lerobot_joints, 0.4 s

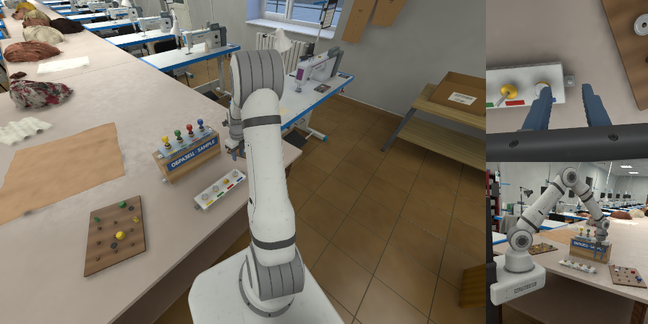R joints 17 33 106 0 42 -34, 559 -153 111, 0 0 -100, 30 -95 0, 36. Torso joints 488. Base. Camera -5 113 730, 61 -32 -73, -46 -89 0
{"j1.pos": 17.0, "j2.pos": 32.7, "j3.pos": 105.5, "j4.pos": -0.1, "j5.pos": 42.0, "j6.pos": -34.3, "grip.pos": 32, "t1.pos": 488.2, "forward.pos": 0.0, "left.pos": 0.0, "turn_left.pos": 0.0}

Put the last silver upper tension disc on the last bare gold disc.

{"j1.pos": 21.0, "j2.pos": 43.5, "j3.pos": 86.0, "j4.pos": -0.2, "j5.pos": 50.6, "j6.pos": -38.3, "grip.pos": 32, "t1.pos": 488.2, "forward.pos": 0.2, "left.pos": 0.0, "turn_left.pos": 0.0}
